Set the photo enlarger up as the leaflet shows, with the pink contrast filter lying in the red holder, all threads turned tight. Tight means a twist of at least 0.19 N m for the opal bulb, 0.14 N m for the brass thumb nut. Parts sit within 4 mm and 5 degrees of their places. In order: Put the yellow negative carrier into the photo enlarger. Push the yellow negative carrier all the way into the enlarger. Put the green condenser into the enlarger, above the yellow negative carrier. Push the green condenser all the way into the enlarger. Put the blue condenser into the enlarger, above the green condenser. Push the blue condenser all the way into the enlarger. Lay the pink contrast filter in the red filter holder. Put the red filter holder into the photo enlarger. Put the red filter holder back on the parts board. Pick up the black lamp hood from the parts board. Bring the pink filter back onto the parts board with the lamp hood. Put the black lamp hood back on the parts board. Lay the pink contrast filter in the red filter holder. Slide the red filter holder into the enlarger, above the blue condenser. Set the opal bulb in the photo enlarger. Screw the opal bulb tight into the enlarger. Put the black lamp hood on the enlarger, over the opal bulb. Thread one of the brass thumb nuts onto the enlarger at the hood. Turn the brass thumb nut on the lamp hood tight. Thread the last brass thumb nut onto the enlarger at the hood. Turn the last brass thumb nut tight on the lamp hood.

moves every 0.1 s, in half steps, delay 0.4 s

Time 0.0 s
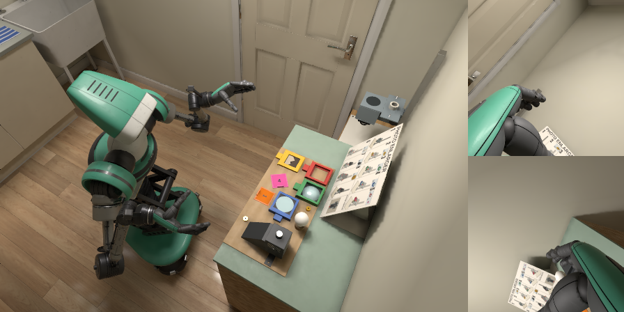C554 R462719358586484549551543425096t515488623i521606624m504606625r487607622l472604602e370789336 L502708472579496439445537425096t515512623i521394624m504394625r487393622l472396602e444796521

hold
R498494500 L498494500e496502483
R496480501e513492510 L496480501e486502454
R494464501500500498500e518482517 L494462501500500498500e475494434
R494450501e518470517 L494448501e470478429
R496442499e518456513 L496440501e472464429
R498444500e514454512 L498444502498500500500e472460441
R502452500e510458514 L500452500e470460453
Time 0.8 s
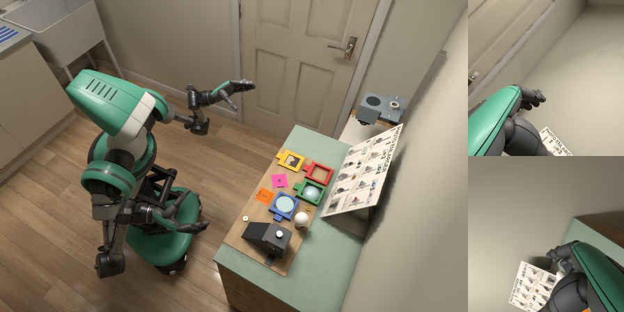C554 R462715358586484549551543425096t515488623i521606624m504606625r487607622l472604602e372787338 L501704473579496439445537425096t515512623i521394624m504394625r487393622l472396602e442795513

R502458500e506464517 L502458500e469462463
R502458500e506462517 L502456500e471458465
R500458500e506462517 L502456500500498500500e471458465
R500458500e508462517 L500458500e471458464
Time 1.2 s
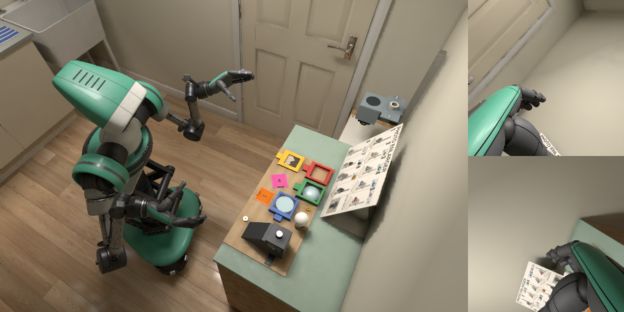C554 R461703359585483549551542425096t515488623i521606624m504606625r487607622l472604602e375778340 L500692473579495439445537425096t515512623i521394624m504394625r487393622l472396602e436787501

R502460498e509464520 L502462500e471458464
R504462499e511466522 L504464501e469458459
R504468499500500502500e510472526 L504468501e466460457
R502482500e508484529 L504482501500500502500e462468458
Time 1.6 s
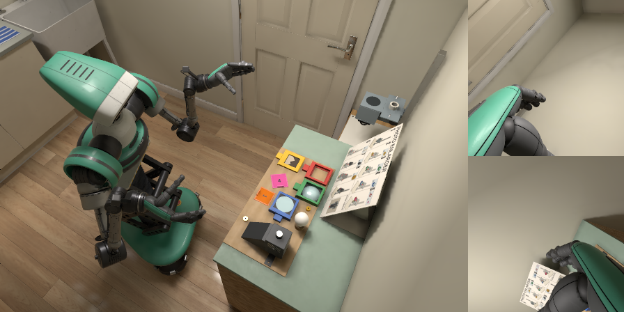C554 R461695359585483549551543425096t515488623i521606624m504606625r487607622l472604602e376772343 L501684473579495439445537425096t515512623i521394624m504394625r487393622l472396602e432780496

R502496500e509498523 Le473484466
hold
hold
hold
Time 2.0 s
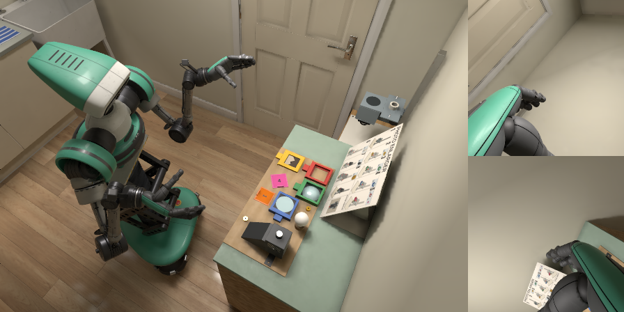C554 R462688358585484549551543425096t515488623i521606624m504606625r487607622l472604602e379765349 L501677472579495439445537425096t515512623i521394624m504394625r487393622l472396602e424770486

hold
B500501499
B502505497
L500498500 B506512492
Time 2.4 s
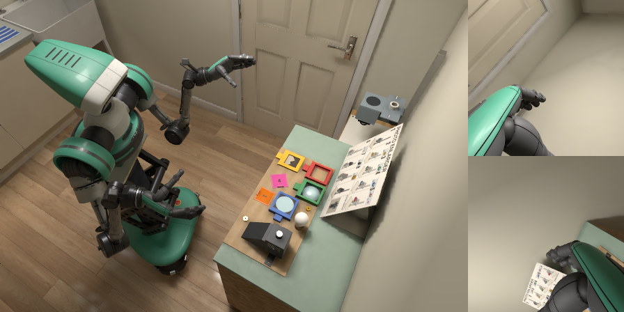C554 R462688358586484549551543425096t515488623i521606624m504606625r487607622l472604602e379765350 L502677472579496439445537425096t515512623i521394624m504394625r487393622l472396602e422770484

B510520487
B514527482
B517533478
B521540474
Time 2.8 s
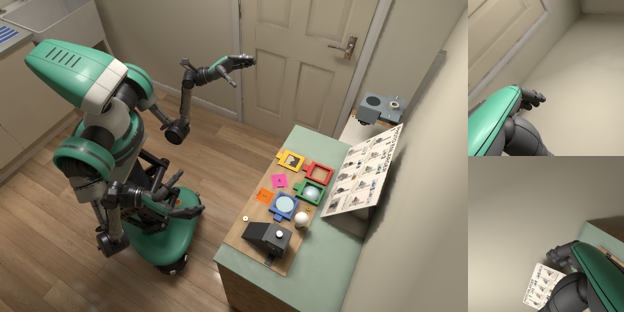C554 R462688358586484548550543425096t515488623i521606624m504606625r487607622l472604602e380765352 L502677472579496438444537426096t515512623i521394624m504394625r487393622l472396602e424770485

B524545470
B526550466
B529555463
B531559461
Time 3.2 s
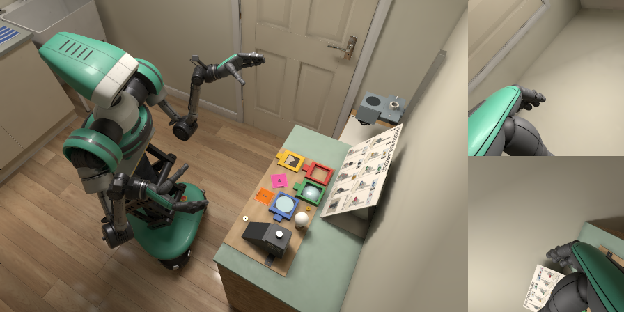C554 R465688364589484543546543422096t515488623i521606624m504606625r487607622l472604602e383765362 L513677475575496434440537429096t515512623i521394624m504394625r487393622l472396602e435770492

B533562459
B534564457
B536566455
B536567455
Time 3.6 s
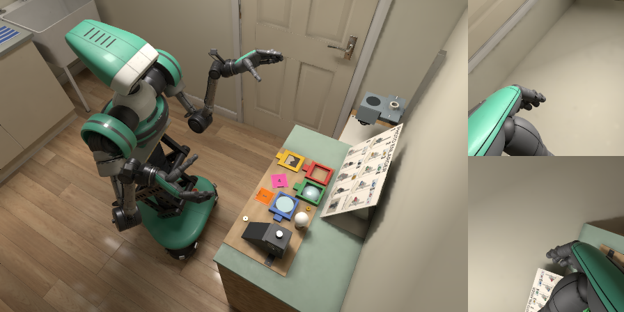C554 R472688373593484534537543418096t515488623i521606624m504606625r487607622l472604602e389765380 L530677479568496427433537436096t515512623i521394624m504394625r487393622l472396602e455770503

B536567455
B536566456
B535565457
B533562459
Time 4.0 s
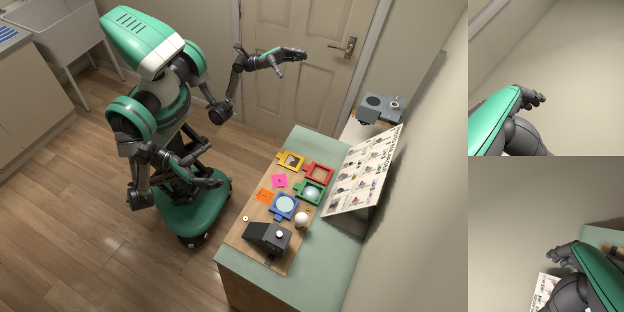C554 R481688383596484522527543414096t515488623i521606624m504606625r487607622l472604602e399765400 L552677480558496419425537445096t515512623i521394624m504394625r487393622l472396602e480770514

B531559460
B529555463
B527551466
B524545470
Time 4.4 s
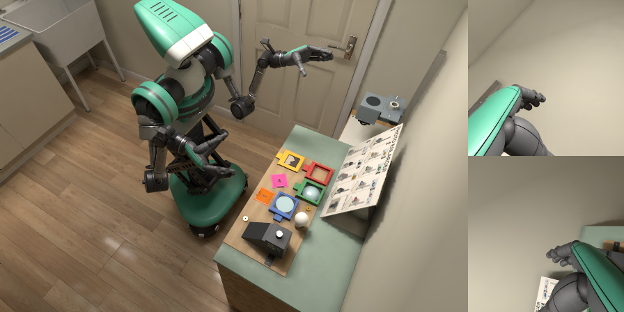C554 R491688392598484510516543411096t515488623i521606624m504606625r487607622l472604602e412765418 L574677480547496412419536454096t515512623i521394624m504394625r487393622l472396602e506770522

B521540473
B517534478
B513527482
B510520487
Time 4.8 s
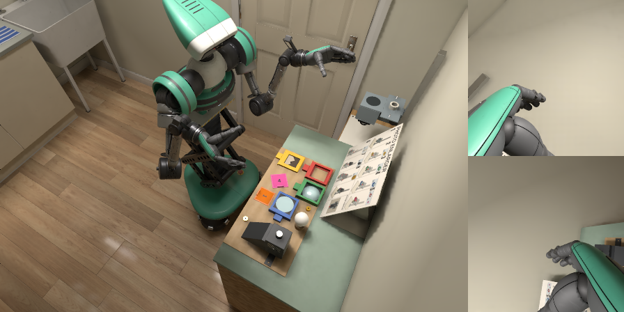C554 R500688398599484500507543410096t515488623i521606624m504606625r487607622l472604602e424765431 L591677477538496408415536463096t515512623i521394624m504394625r487393622l472396602e528770525

B506512491
hold
hold
hold
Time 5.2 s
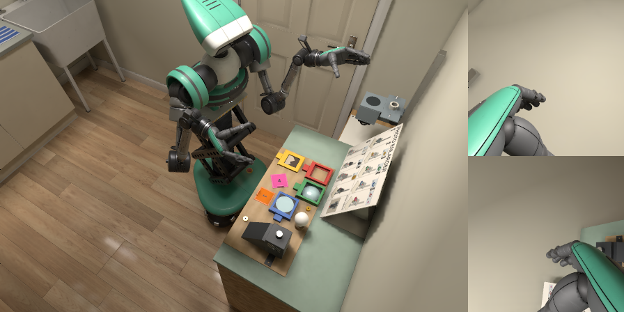C554 R505688400599484495502543410096t515488623i521606624m504606625r487607622l472604602e431765438 L601677474533496406413536467096t515512623i521394624m504394625r487393622l472396602e539770527

hold
hold
hold
hold
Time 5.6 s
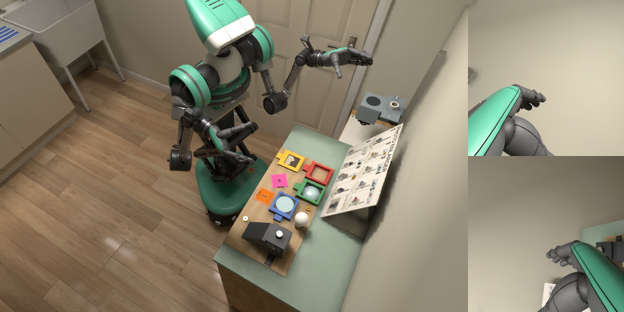C554 R504688400599484494502543410096t515488623i521606624m504606625r487607622l472604602e431765439 L600677473533496406413537468096t515512623i521394624m504394625r487393622l472396602e541770526

hold
hold
Lm500501500
Li498500500m500515500r500508501l500501501
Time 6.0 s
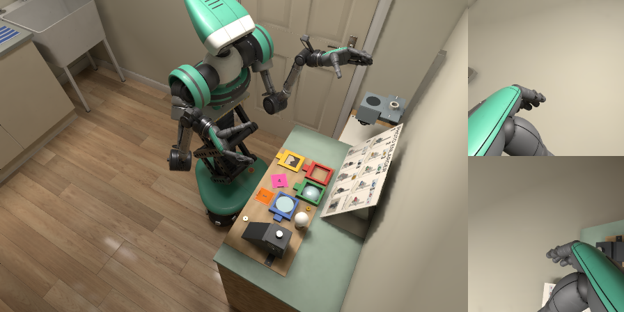C554 R505688400599484494501543410096t515488623i521606624m504606625r487607622l472604602e431765439 L601677474533496406413536468096t515512623i521394624m504394625r487393622l472396602e541770526

Li496500500m500547485r500538496l502520507
Li495500500m501556465r502563471l505552499
Li496500500m502544453r502555450l507563472
Lm502519463r502530454l505543453
Lr501507474l502516460
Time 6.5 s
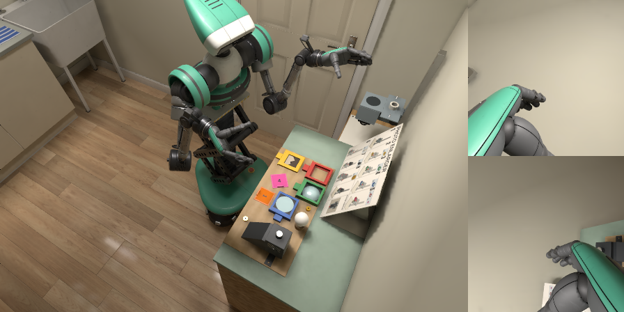C554 R505688400599484494502543410096t515488623i521606624m504606625r487607622l472604602e431765439 L601677474533496406413537468096t515512623i521394624m504397625r487394622l472396602e541770527

Lm501501493r501501493l500500480
Lr501500498l501500497
L498504498502502500500r500499495l501500497
L497510495506506503500e516504512
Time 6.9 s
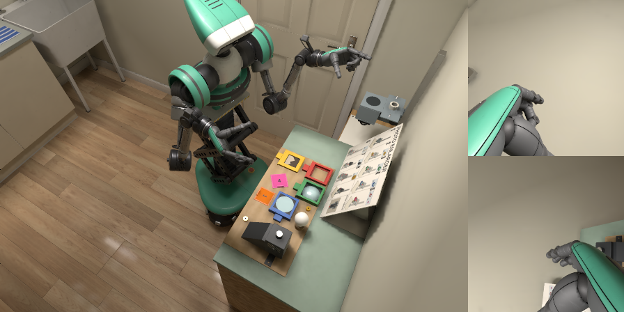C554 R505688400599484494502543410096t515488623i521606624m504606625r487607622l472604602e431765439 L601677474533496406413537468072t515512623i516395624m506456578r489460574l479462572e541770527

L493520491512512504500r500500498l500500498e533506525
L492532485517520507500r500500499e547506537
L489542478523524507500e557504551
L487546478525528508500e568498562
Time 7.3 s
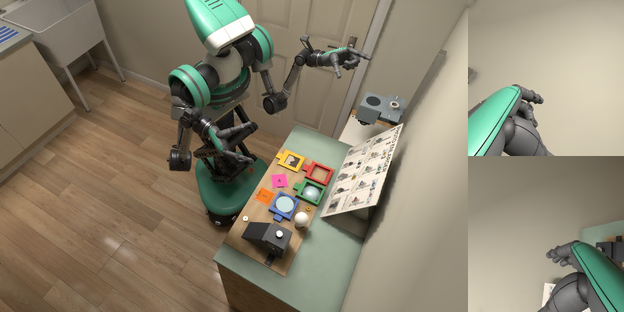C554 R505688400599484494502543410096t515488623i521606624m504606625r487607622l472604602e431765439 L600678473532497405412537469072t515512623i515395624m507456574r490460568l479461561e542770527

L485548478527528508500e571492569
L485548480527528506500e571486571
L485548480530528504500e560484561
L485550480530530502500e540486542
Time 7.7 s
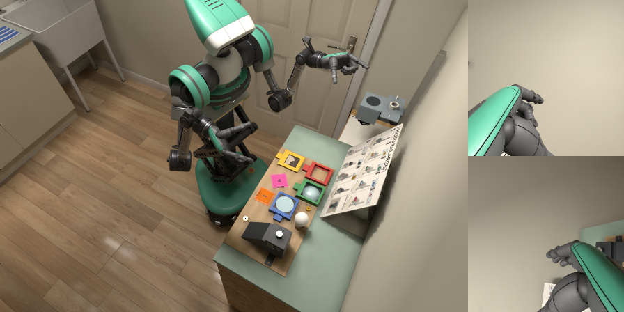C554 R505688400599484494502543410096t515488623i521606624m504606625r487607622l472604602e431765439 L598684470521508403408536483072t515512623i515395624m507456574r490460567l479461560e549771534

L485550480528530500500e527488526
L485548480529530498500e520490519
L484548482529528496500e518488515
L482548483527528496500e516488512
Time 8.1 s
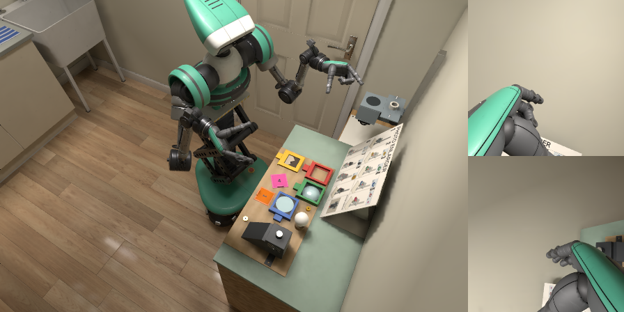C554 R505688400599484494502543410096t515488623i521606624m504606625r487607622l472604602e431765439 L594696465499530405406532511072t515512623i515395624m507456574r490460566l479461560e564768549

L482550483527528494500
L482548483527528492500
L484548484526528490500
L482550485526528490500
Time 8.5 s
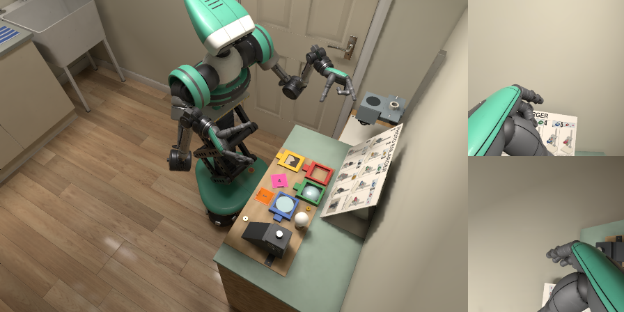C554 R505688400599484494502543410096t515488623i521606624m504606625r487607622l472604602e431765439 L590707462481548415411529536072t515512623i515395624m507456574r490460566l479461560e568766552

L480550487526528488500
L479548489524528485500
L479550489522528485500
L479550489523528483500
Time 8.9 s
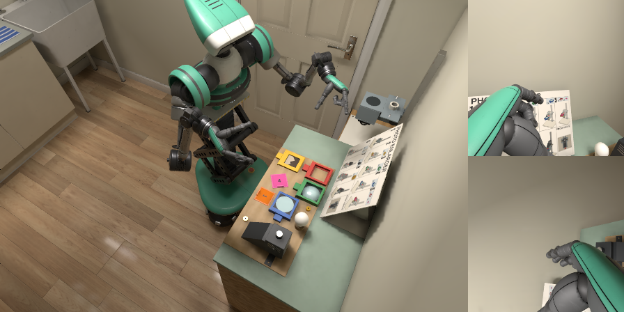C554 R505688400599484494502543410096t515488623i521606624m504606625r487607622l472604602e431765439 L586718459468564430423525558072t515512623i515395624m507456574r490460566l479461560e571764554

L479550491521528483500
L477550493519528480500
L475550494519528479500
L475550494517528478500
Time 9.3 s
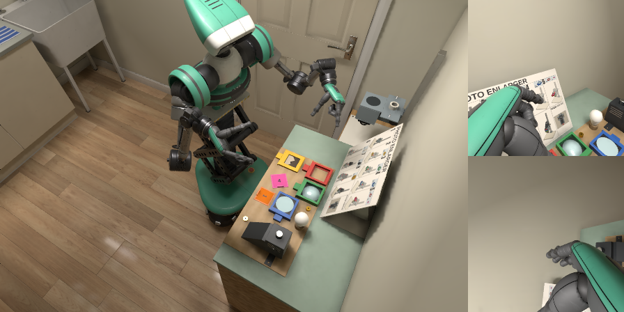C554 R505688400599484494501543410096t515488623i521606624m504606625r487607622l472604602e431765439 L582728457464577447437521574072t515512623i515395624m507456574r490460566l479461560e573762554

L474550496515528478500
L474552496516528476500
L474552498514528476500
L474552500512528475500
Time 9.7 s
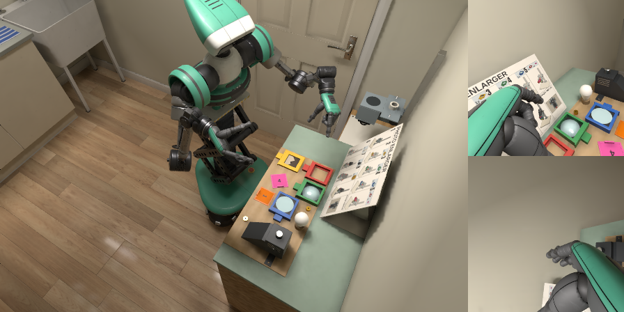C554 R505688400599484494501543410096t515488623i521606624m504606625r487607622l472604602e431765439 L577740456467589469458516589072t515512623i515395624m507456574r490460566l479461560e575760554

L473552502510528475500
L471550504508528473500
L471552506508528473500
L471552508506528473500
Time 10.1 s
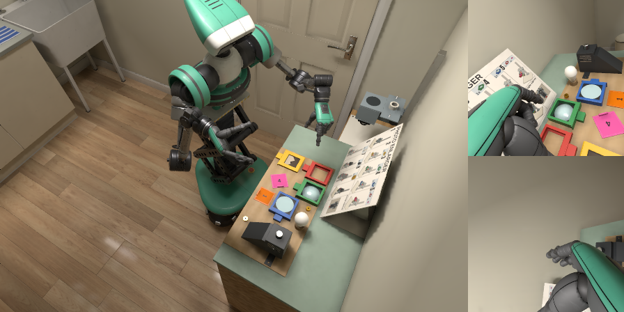C554 R505688400599484494501543410096t515488623i521606624m504606625r487607622l472604602e431765439 L572751456478596483480512597072t515512623i515395624m507456574r490460566l479461560e575760554

L471552508504528472500
L470552510502528474500
L470554512500528474500
L470554512498528473500
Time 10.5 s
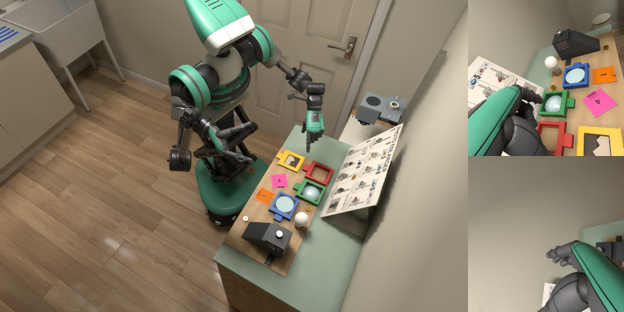C554 R505688400599484494502543410096t515488623i521606624m504606625r487607622l472604602e431765439 L567760457493599492499508600072t515512623i515395624m507456574r490460566l479461560e574761556

L470552514496528471500
L471552516496528473500
L471554518494526475500
L471552518494526475500
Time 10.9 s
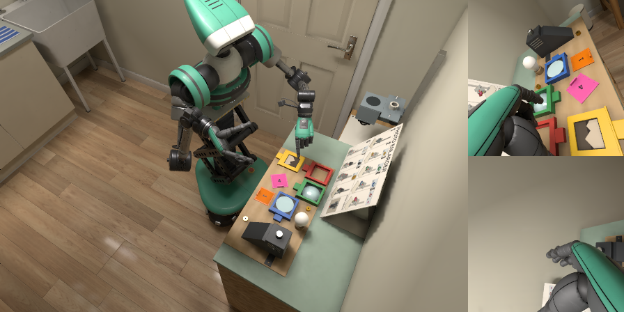C554 R505688400599484494502543410096t515488623i521606624m504606625r487607622l472604602e431765439 L561773460513599492523505597072t515512623i515395624m507456574r490460566l479461560e573763561

L475542517493522479500
L482530512494516485500
L491518507497510492500
L495506503
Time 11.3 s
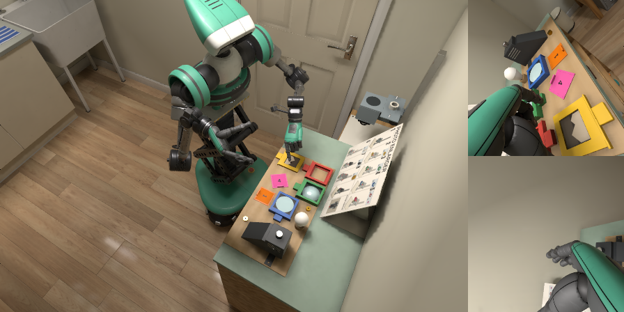C554 R505688400599484494502543410096t515488623i521606624m504606625r487607622l472604602e431765439 L557782462527595486539502592072t515512623i515395624m507456574r490460566l479461560e572765567

hold
L500500500
hold
Le486512500
